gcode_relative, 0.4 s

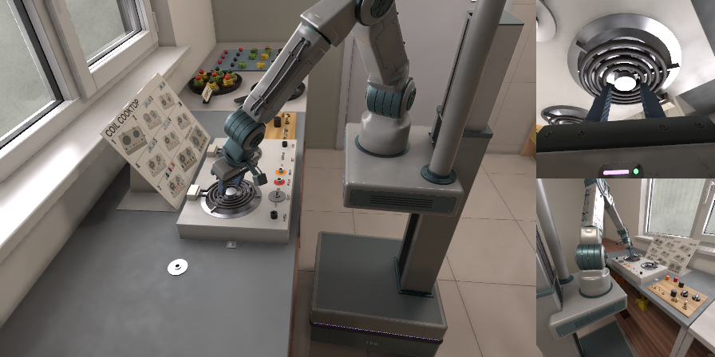R 469 293 94, 32 -24 -92, 59 80 0, 40. Base. Camera 214 989 668, 17 -78 -60, -98 -18 -4

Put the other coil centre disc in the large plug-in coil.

G91 G1 X1.3 Y-0.8 Z0.7
